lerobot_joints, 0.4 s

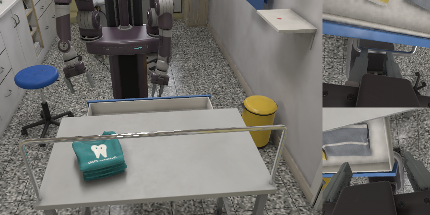R joints 17 12 43 108 63 21 -75, 389 -218 911, 21 26 -94, -1 -96 -27, 94. L joints 8 4 96 89 139 24 -147, 260 157 762, 20 -24 -95, 0 -97 24, 30. Torso joints 727. Base. Camera 1736 67 1696, -82 7 -57, 9 100 -1
{"right_j1.pos": 17.2, "right_j2.pos": 11.5, "right_j3.pos": 42.9, "right_j4.pos": 108.3, "right_j5.pos": 62.7, "right_j6.pos": 20.6, "right_j7.pos": -74.8, "right_grip.pos": 100, "left_j1.pos": 7.9, "left_j2.pos": 4.0, "left_j3.pos": 95.9, "left_j4.pos": 88.5, "left_j5.pos": 139.1, "left_j6.pos": 23.6, "left_j7.pos": -146.9, "left_grip.pos": 32, "t1.pos": 727.4, "forward.pos": 0.0, "left.pos": 0.0, "turn_left.pos": 0.0}

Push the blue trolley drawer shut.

{"right_j1.pos": 17.2, "right_j2.pos": 11.6, "right_j3.pos": 43.3, "right_j4.pos": 108.0, "right_j5.pos": 63.0, "right_j6.pos": 20.5, "right_j7.pos": -75.1, "right_grip.pos": 100, "left_j1.pos": 7.6, "left_j2.pos": 8.3, "left_j3.pos": 92.0, "left_j4.pos": 88.7, "left_j5.pos": 140.4, "left_j6.pos": 24.5, "left_j7.pos": -148.0, "left_grip.pos": 32, "t1.pos": 729.0, "forward.pos": 0.0, "left.pos": -0.2, "turn_left.pos": 0.0}
